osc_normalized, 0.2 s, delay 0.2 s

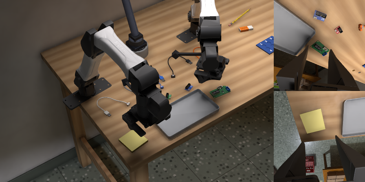R 398 -294 118, -3 3 -100, 0 100 3, 75. L 356 46 88, 7 18 -98, -42 90 13, 51. Camera 1235 -879 1292, -58 40 -71, 61 79 -5

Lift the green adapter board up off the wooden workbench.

[0.000, 0.000, 0.000, 0.000, 0.000, 0.000, -1.00, -0.172, -0.249, -0.045, -0.023, -0.094, 0.081, -0.36]
